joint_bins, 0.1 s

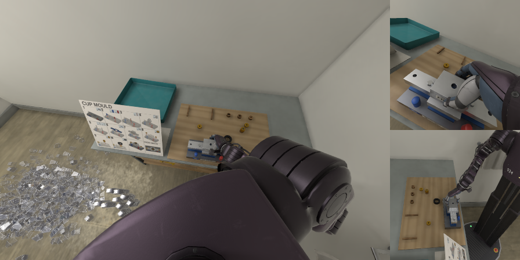R joints -39 31 -6 126 -8 -46 80, 291 -222 130, 24 34 -91, 81 -59 -1, 49, tips 11 8 105, 17 69 105, 3 70 106, -11 70 102, -24 69 92. Torso joints 927. Base. Head -28 62. Camera 107 -34 769, 42 -22 -88, -47 -88 0

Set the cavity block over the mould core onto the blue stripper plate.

129 128 128 127 128 129 128 108 128 128 128 128 128 128 128 128 128 128 128 128 128 128 128 128 128 128 128 128 128
